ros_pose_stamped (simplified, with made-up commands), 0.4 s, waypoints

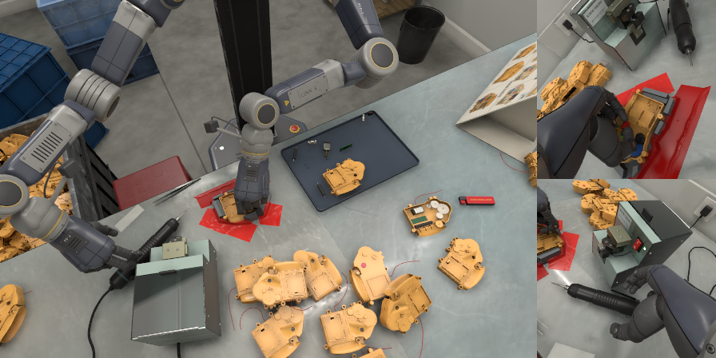R 562 -435 82, -23 20 -95, 85 51 -10, 60, tips 15 10 124, 23 84 125, 6 85 125, -10 40 66, -21 39 60. L 511 -156 20, -2 -5 -100, -90 43 0, 3, tips 18 -33 107, 19 -58 108, 7 -44 66, -10 -41 59, -22 -41 54. Base. Camera 883 -178 738, -50 11 -86, 28 96 -4
right_pose: {position: {x: 0.5620, y: -0.4352, z: 0.0822}, orientation: {x: -0.494, y: -0.855, z: -0.028, w: 0.153}}
right_gripper: {position: 0.0600}
right_thumb: {thumb_x: 0.0151, thumb_y: 0.0095, thumb_z: 0.1245}
right_index: {index_x: 0.0233, index_y: 0.0845, index_z: 0.1250}
right_middle: {middle_x: 0.0060, middle_y: 0.0846, middle_z: 0.1253}
right_ring: {ring_x: -0.0100, ring_y: 0.0402, ring_z: 0.0663}
right_little: {little_x: -0.0214, little_y: 0.0393, little_z: 0.0597}
left_pose: {position: {x: 0.5107, y: -0.1558, z: 0.0200}, orientation: {x: 0.535, y: -0.844, z: 0.014, w: 0.021}}
left_gripper: {position: 0.0031}
left_thumb: {thumb_x: 0.0177, thumb_y: -0.0332, thumb_z: 0.1067}
left_index: {index_x: 0.0185, index_y: -0.0582, index_z: 0.1078}
left_middle: {middle_x: 0.0068, middle_y: -0.0445, middle_z: 0.0665}
left_ring: {ring_x: -0.0104, ring_y: -0.0413, ring_z: 0.0591}
left_little: {little_x: -0.0218, little_y: -0.0411, little_z: 0.0536}
base: {forward: 0.0000, left: 0.0000, turn_left: 0.000}

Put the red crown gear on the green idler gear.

right_pose: {position: {x: 0.5620, y: -0.4351, z: 0.0822}, orientation: {x: -0.494, y: -0.855, z: -0.028, w: 0.153}}
right_gripper: {position: 0.0605}
right_thumb: {thumb_x: 0.0153, thumb_y: 0.0097, thumb_z: 0.1245}
right_index: {index_x: 0.0237, index_y: 0.0853, index_z: 0.1246}
right_middle: {middle_x: 0.0060, middle_y: 0.0848, middle_z: 0.1253}
right_ring: {ring_x: -0.0100, ring_y: 0.0403, ring_z: 0.0663}
right_little: {little_x: -0.0210, little_y: 0.0396, little_z: 0.0595}
left_pose: {position: {x: 0.5106, y: -0.1556, z: 0.0200}, orientation: {x: 0.535, y: -0.844, z: 0.014, w: 0.021}}
left_gripper: {position: 0.0085}
left_thumb: {thumb_x: 0.0177, thumb_y: -0.0307, thumb_z: 0.1067}
left_index: {index_x: 0.0181, index_y: -0.0634, index_z: 0.1079}
left_middle: {middle_x: 0.0068, middle_y: -0.0440, middle_z: 0.0685}
left_ring: {ring_x: -0.0105, ring_y: -0.0414, ring_z: 0.0601}
left_little: {little_x: -0.0210, little_y: -0.0402, little_z: 0.0543}
